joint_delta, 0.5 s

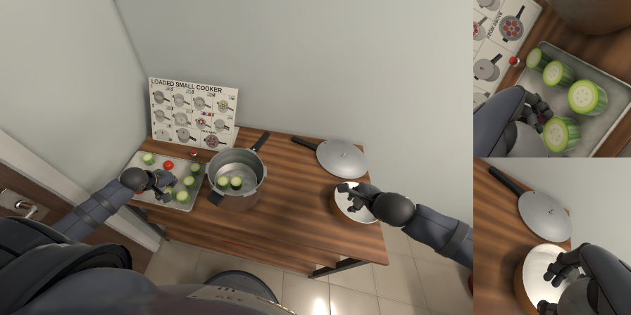R joints 48 64 -80 119 22 -68 85, 472 -285 131, 0 0 -100, 96 -26 0, 26, tips 15 27 125, 24 68 125, 7 67 126, -10 40 66, -21 39 59. L joints -19 45 -3 111 29 -59 4, 383 383 44, -13 21 -97, -96 22 18, 38, tips 15 -10 124, 15 -83 125, 6 -44 74, -10 -40 66, -21 -39 59. Torso joints 823. Base. Camera 122 20 726, 58 16 -80, 26 -96 0

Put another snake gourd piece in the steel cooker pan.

R500500500500500500500501t500500500i500500500m500500500r500500499l500500500 L500497497493497507498492t500494500i500505500m500500500l500500500 B500500500
